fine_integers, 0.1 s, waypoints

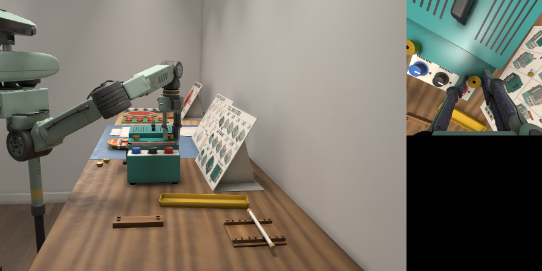R 582 349 174, 0 0 -100, 55 84 0, 34. Base. Camera 1209 -1003 473, -34 92 -20, 94 35 2
58153,34881,17447,-8950,-30104,49,3434,0,0,0

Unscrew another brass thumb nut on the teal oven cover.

58090,34820,17491,-16897,-26464,43,3437,16,21,-3
